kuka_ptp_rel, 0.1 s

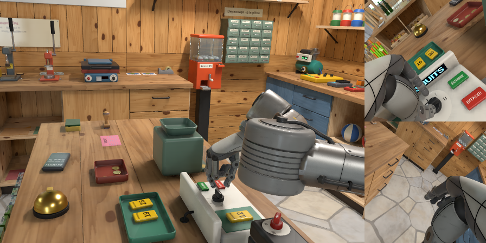R joints 116 43 -66 108 87 -97 90, 570 33 1276, 0 0 -100, 100 0 0, 104, tips 9 -10 133, 25 112 135, 7 113 135, -11 113 131. L joints 64 82 -66 113 64 -107 128, 594 511 985, 0 0 -100, -9 -100 0, 9, tips 16 -33 134, 16 -69 136, 7 -47 81, -11 -44 71. Torso joints 669. Camera -131 856 1384, 91 -29 -28, -29 -95 4

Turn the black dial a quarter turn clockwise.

L: PTP_REL {A1 -0.30, A2 -0.49, A3 -0.23, A4 -0.37, A5 -0.06, A6 -0.49, A7 1.19}
L: GRIP(9.1)
